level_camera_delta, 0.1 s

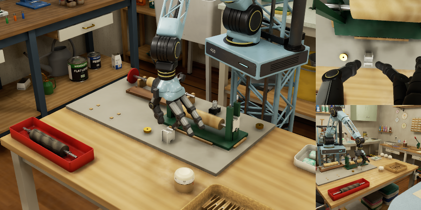R 15 843 1454, 1 100 1, 76 0 -65, 39, tips 0 -33 176, 30 125 156, 0 30 178, -30 125 157. Base. Camera 936, -1 47 88, 100 2 0

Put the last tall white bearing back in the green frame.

R500504500500500501501t500500500i500499501m500501500r500500500
